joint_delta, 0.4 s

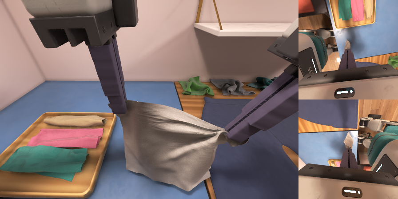R joints 142 50 -101 117 137 -83 -17, 317 -119 236, 4 31 -95, -100 8 -2, 3. L joints 147 29 -101 105 139 -93 -10, 321 89 269, 7 -3 -100, 99 12 7, 2. Torso joints 202. Base. Head 8 36. Camera 157 12 406, 80 11 -59, 14 -99 0

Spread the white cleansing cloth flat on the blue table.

R501504501506505497507501 L501501503506504503506501 B500500500 E500500
